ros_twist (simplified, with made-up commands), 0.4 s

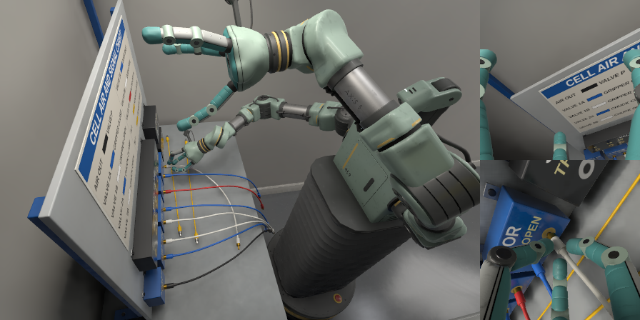R 714 -312 929, 81 -2 -58, -58 0 -81, 18, tips 0 -17 147, 15 9 147, -15 9 147. L 656 40 1535, 98 0 -18, 0 -100 0, 142, tips 0 82 147, 71 -41 147, -71 -41 147. Base. Camera 639 403 1732, -19 -65 -74, -98 20 8

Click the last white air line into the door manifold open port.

right_twist: {linear: {x: -0.002, y: 0.000, z: -0.009}, angular: {x: 0.02, y: -0.64, z: 0.02}}
right_gripper: {position: 0.019}
right_thumb: {thumb_x: 0.000, thumb_y: 0.000, thumb_z: 0.000}
right_index: {index_x: 0.000, index_y: 0.000, index_z: 0.000}
right_middle: {middle_x: 0.000, middle_y: 0.000, middle_z: 0.000}
left_twist: {linear: {x: -0.002, y: 0.000, z: 0.001}, angular: {x: 0.00, y: 0.00, z: 0.00}}
left_gripper: {position: 0.142}
left_thumb: {thumb_x: 0.000, thumb_y: 0.000, thumb_z: 0.000}
left_index: {index_x: 0.000, index_y: 0.000, index_z: 0.000}
left_middle: {middle_x: 0.000, middle_y: 0.000, middle_z: 0.000}
cmd_vel: {linear: {x: 0.000, y: 0.000}, angular: {z: 0.000}}
